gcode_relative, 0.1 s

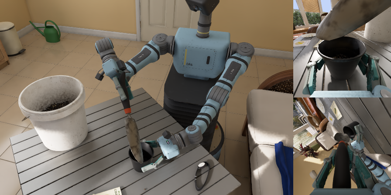R 538 -237 244, 63 58 -51, -72 18 -67, 30. L 656 -143 40, 56 -79 -25, -82 -57 0, 84. Camera 1184 37 806, -74 -22 -63, -27 96 -1

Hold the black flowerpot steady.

T1 G91 G1 X0.0 Y0.0 Z0.0 A0.0 B0.0 C0.0 S1.3
T2 G91 G1 X0.0 Y0.0 Z0.0 A0.0 B0.0 C0.0 S75.8
